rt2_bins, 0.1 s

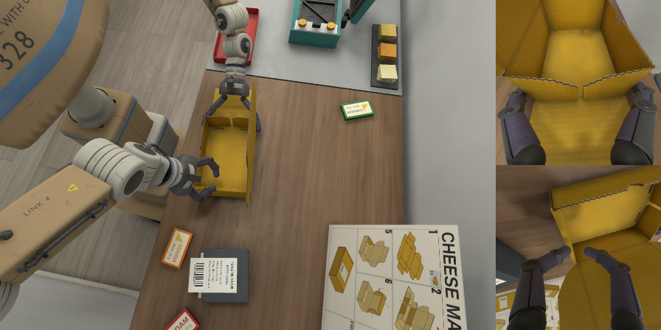R 442 -140 107, 39 24 -89, 1 96 26, 19, tips 0 -20 145, 0 16 145. L 428 61 24, 11 -84 -54, -99 -14 1, 126, tips 0 88 138, 0 -85 139. Base. Camera 584 -284 724, -10 32 -94, 97 25 -2

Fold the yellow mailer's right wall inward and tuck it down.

0 122 132 128 141 143 108 224 128 124 130 128 133 130 128 128 128 128 128 129 0 128 133 124 128 123 126 128 128 128
